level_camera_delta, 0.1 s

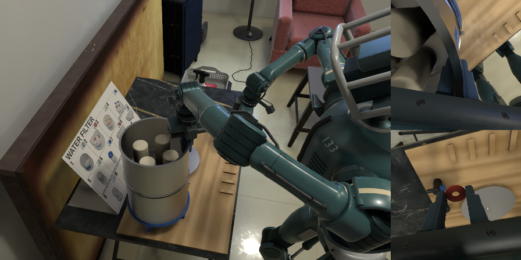R 191 907 998, -21 98 4, -18 0 -98, 29. L -2 786 753, -2 100 -2, 95 2 31, 7. Base. Camera 1836, 2 69 73, 100 -3 0

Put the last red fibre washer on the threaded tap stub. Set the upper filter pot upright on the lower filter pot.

R501500500500500500471 L501501500499500504494 B500500500
